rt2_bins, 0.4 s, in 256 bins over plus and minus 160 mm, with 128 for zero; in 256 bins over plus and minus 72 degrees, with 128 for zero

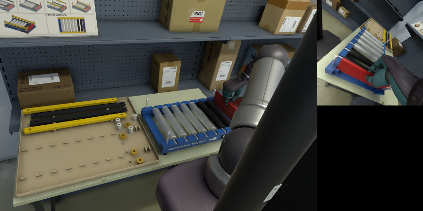R 494 -373 114, 0 3 -100, 7 100 3, 0, tips 16 38 124, 17 55 125, 6 45 63, -10 43 56, -22 42 51. Base. Camera -157 358 710, 71 -38 -59, -39 -91 13

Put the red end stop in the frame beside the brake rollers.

0 128 127 120 129 128 128 255 128 128 128 128 128 128 128 128 128 128 128 128 128 128 128 128 128 128
